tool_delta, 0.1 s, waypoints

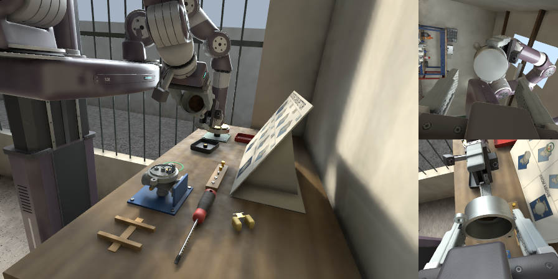R -33 91 578, 20 69 69, 96 2 -29, 74. L -12 125 661, -26 -32 -91, 9 -95 31, 90. Base. Camera 325, 3 32 95, 100 -9 0

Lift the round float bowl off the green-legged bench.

R495497505501500498490 L500500500500500500500 B500500500
